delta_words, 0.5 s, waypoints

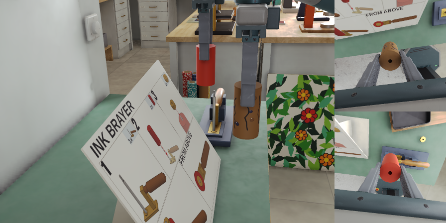R 91 229 891, 0 100 0, 24 0 97, 47. L 141 239 611, 0 100 0, 24 0 97, 49. Base. Camera 481, -2 40 92, 100 4 0

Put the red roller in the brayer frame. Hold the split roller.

R right 22 down 17 near 6 close 10 L up 1 tipaway 0 close 10 B500500500
